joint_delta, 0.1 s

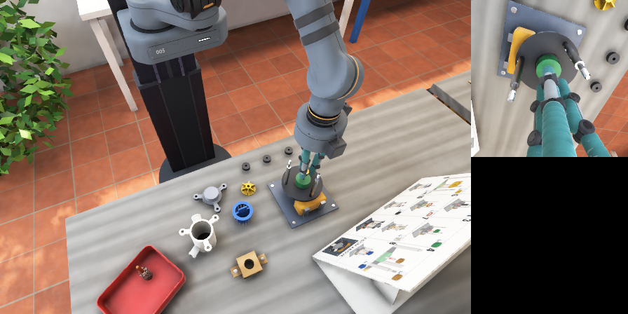R joints -36 19 51 89 -13 46 35, 591 211 962, 0 -1 -100, -50 -87 1, 16. Torso joints 884. Base. Camera 894 -88 1581, -55 20 -81, 39 92 -4

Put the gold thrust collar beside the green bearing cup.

R500500515497504486504494 B500500500
